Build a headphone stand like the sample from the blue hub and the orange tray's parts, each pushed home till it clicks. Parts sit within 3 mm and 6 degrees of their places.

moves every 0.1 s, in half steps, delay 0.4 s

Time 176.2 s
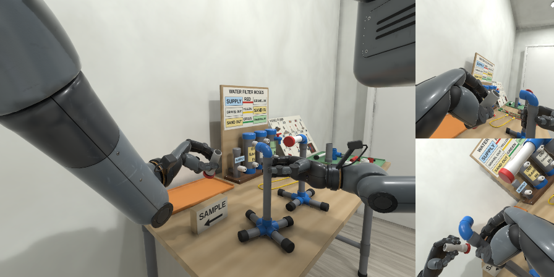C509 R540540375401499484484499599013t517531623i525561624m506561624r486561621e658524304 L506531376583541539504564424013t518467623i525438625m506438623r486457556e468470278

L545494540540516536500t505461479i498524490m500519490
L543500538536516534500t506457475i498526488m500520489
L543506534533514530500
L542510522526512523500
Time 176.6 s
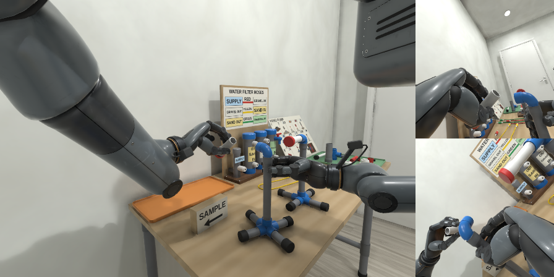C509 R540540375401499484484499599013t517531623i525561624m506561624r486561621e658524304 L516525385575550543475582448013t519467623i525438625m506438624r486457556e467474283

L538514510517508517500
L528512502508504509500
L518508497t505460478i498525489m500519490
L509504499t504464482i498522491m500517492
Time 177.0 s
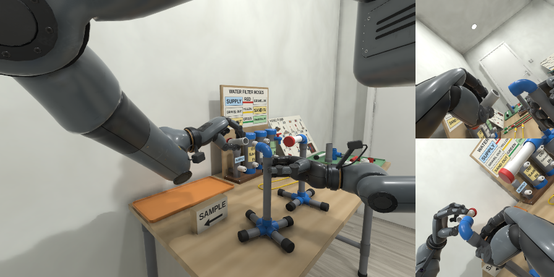C509 R540540375401499484484499599013t517531623i525561624m506561624r486561621e658524304 L525526393568555550451583475012t519467623i525438625m506438623r486457556e467480290

L503502501500500500500t503469486i498519492m500514493
L500500500
hold
hold
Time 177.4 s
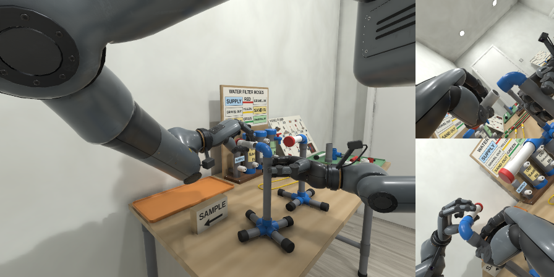C509 R540540375401499484484499599013t517531623i525561624m506561624r486561621e658524304 L531528393566556551445582482012t519467623i525438625m506438623r486457556e468483291

L502500499501502502500
L502498496504504502500
L504496492506504501500
L506498491507504503500
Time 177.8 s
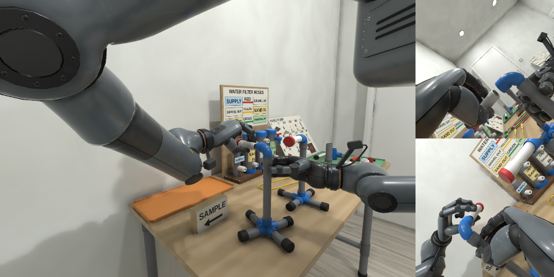C509 R540540375401499484484499599013t517531623i525561624m506561624r486561621e658524304 L531528393566555551445582482013t519468623i525438625m506438623r486457556e468483291

L508498490504504502500
L506498488
L505500487500502500500
L505500487
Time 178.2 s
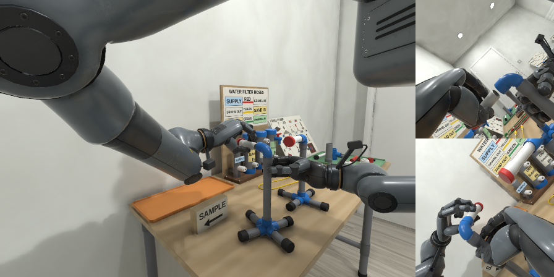C509 R540540375401499484484499599013t517531623i525561624m506561624r486561621e658524304 L532528392566555551444582486013t519468623i525438625m506438623r486457556e468482291

L505500487
L503500491
L502500496
hold
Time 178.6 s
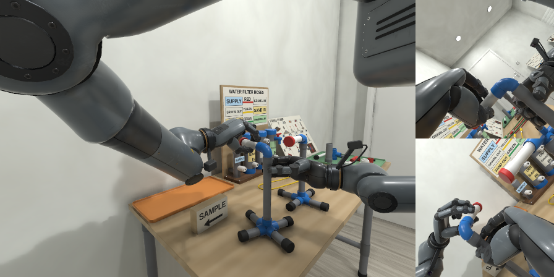C509 R540540375401499484484499599013t517531623i525560624m506561624r486561621e658524304 L533528389567554551443581488013t519468623i525438625m506438623r486457556e468481289

hold
L501500497
L503500491
L507500485
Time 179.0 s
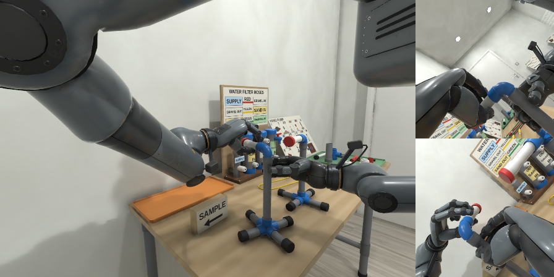C509 R540540375401499484484499599013t517531623i525560624m506561624r486561621e658524304 L534527387567554551443581488013t519468623i525438625m506438623r486457556e468481288

L509500482t504467484i498520492m500515493
L510500479t505462481i498522491m500517492
Ri498477488m500487494r500494498 L510502479t507459477i498524489m500520490
L508502480t508457475i498525488m500521488
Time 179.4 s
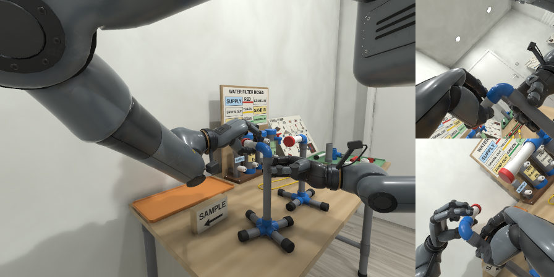C509 R540540375401499483483499599013t517530623i525560624m506561624r486561620e658524304 L534527386567555551443581488013t518468623i525438625m506438623r486457556e468480287

Lt510458475
Rt507548474i498478489m500490495 L503504493t508458476i498525489m500521489
L499504503
L495504511
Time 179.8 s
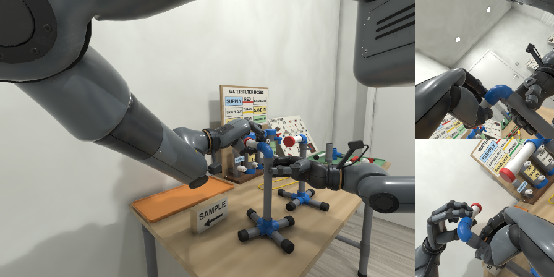C509 R540539374401499483483499599013t516528624i524557623m506558623r486559620e658524304 L535527384566554551443581488013t515467623i525439625m506437624r486457556e468480285

L491502516
L490500517
Rt507545476i498474487m500487494 L490500517
hold
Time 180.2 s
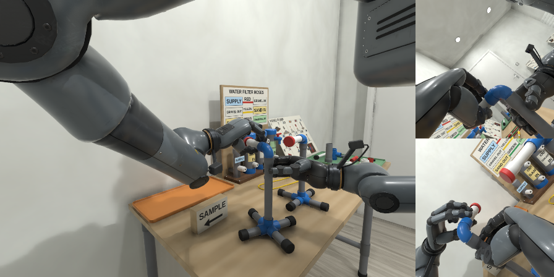C509 R540539374401499483483499599013t516528624i524557624m506558623r486559620e658524304 L535527384567554551443581488013t515467623i525438625m506437624r486457556e468480286

hold
Ri498472486m500485493
hold
Rt504534486i498478490m500489495r500495498 Lt503467484i498520492m500516493
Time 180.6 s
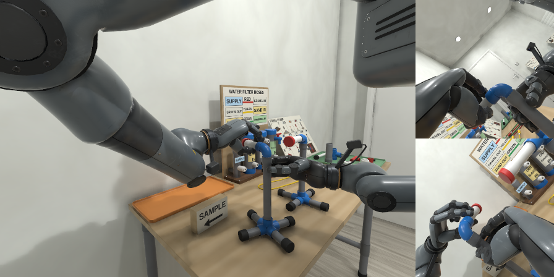C509 R540539375401499484484499599013t517531623i525561625m506561624r486561620e658524304 L534528387567554550443581488012t517466623i525438625m506437623r486457556e468481288

Rt501512497i499492498m500496499r500498500 L496498505t501488496i499507498m500506498
R502506496t500499500i500501500m500501500r500501500 L498498504t500501500i500499500m500499500
Ri500501500m500501500r500501500 L498498501t500501500i500499500m500499500
R502504496t500499499i500501499m500501499r500502500 L499500498t500501500i500498500m500498500
Rt500498499i500501499m500502499r500502500 L501500497t500501500i500498500m500498500
R500500500t500495500i500505500m500505500r499506500 L502500496t499506500i501495500m500494500r500501502
Rt500489500i501512500m500512500r499511500 Lt499513500i501489499m500488500r500501505
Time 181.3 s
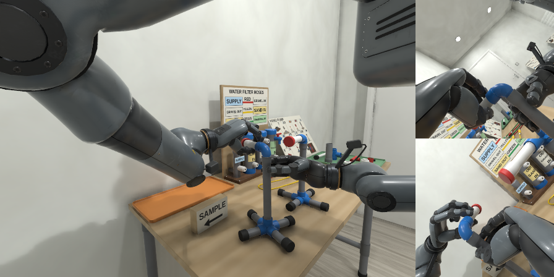C509 R540540375401500484484500599017t517529623i525563625m506563625r486562621e658524304 L534528387567554550443581488016t518469623i525436625m506436624r486457556e468481288

R500498500t500487500i501515500m500515500r499513500 Lt499516500i501486499m500484500r500503507
Rt500485500i502516500m500517500r499514500 Lt500517500i501485499m500483500r500502507
Rt500487500i501514500m500514500r499515500 L499498498i501490500m500490501r500501505
R507502500m500508500r499510500 L494494495m500497500r500500503
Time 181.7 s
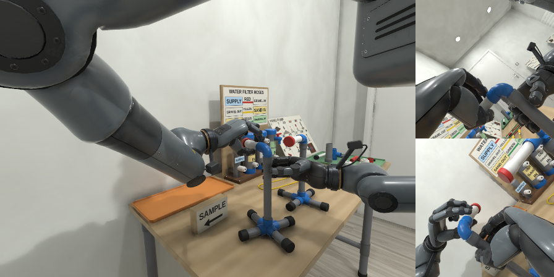C509 R540540375401500484484500599024t517525623i525566625m506566624r486566621e658524304 L534528386567554551443581488024t517473623i525432625m506432624r487458557e468481287

R516504501 L488488489
R531508503i500501500 L477480482m500501500r500500501
R546512502r500501500 L467470474
R559514498 L460462467
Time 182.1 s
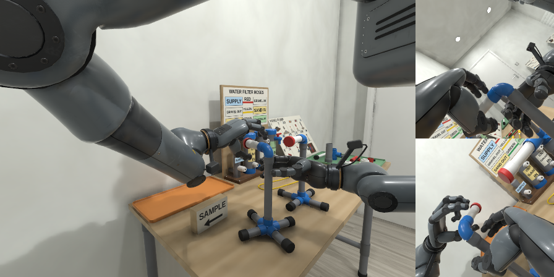C509 R541540375401500484484500599060t517509623i527585625m506586624r484584621e659524304 L534527386567554551443581488059t517490623i527416625m506414625r487460565e468480287

R569514494t500500501 L457454462
R574510490 L454452461
R569508486 L456454465
R551506489 L467466474e513480466
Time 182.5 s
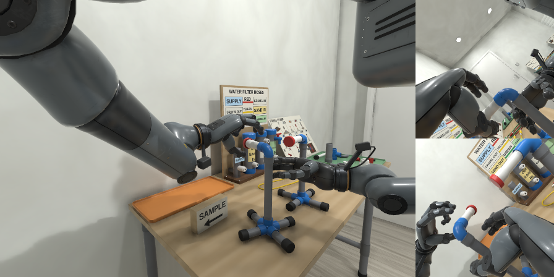C509 R548542375401500484484500599065t517506623i527587625m506587624r484587621e666522304 L528522382567555551443581488061t517492623i527415625m506415625r487460566e467472282

R533504494 L479478483e517504471
R516502499 L488490494e510508483
R504502499
hold
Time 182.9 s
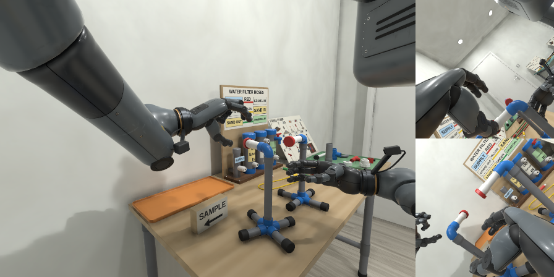C509 R563544373401500484484500599065t517506624i527587625m506587624r484588621e677517301 L518512374567555551443581488061t517492623i527415625m506415625r487460566e468462274

L500500500
hold
hold
hold
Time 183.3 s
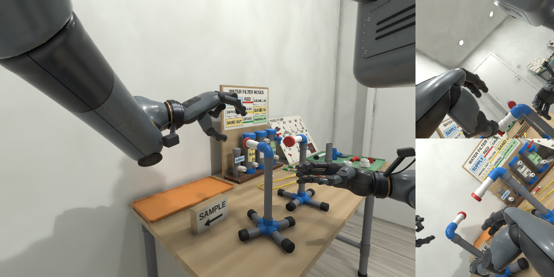C509 R566545372401500484484500599065t517506624i527587625m506587624r484588621e678517300 L516510372567555551443581488061t517492623i527415625m506415625r487460566e470463272

hold
hold
hold
hold
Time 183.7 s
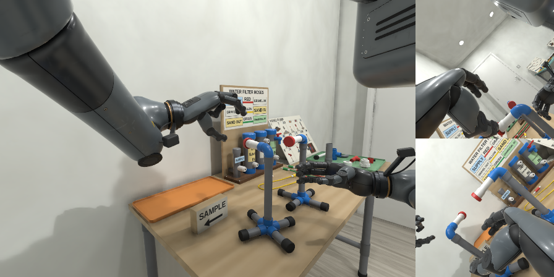C509 R566545372401500484484500599065t517506624i527587625m506587624r484588621e678517301 L516510372567554551443581488061t517492623i527415625m506415625r487460566e470463272

hold
hold
hold
hold
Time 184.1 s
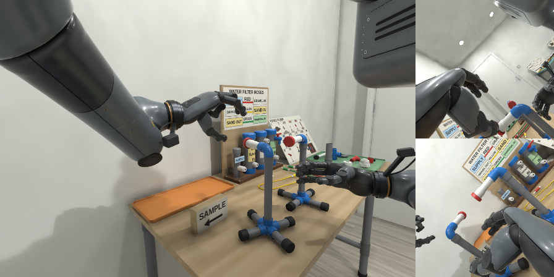C509 R566545372401500484484500599065t517506624i527587625m506587624r484588621e678517301 L516510372567554551443581488061t517492623i527415625m506415625r487460566e470463272

done
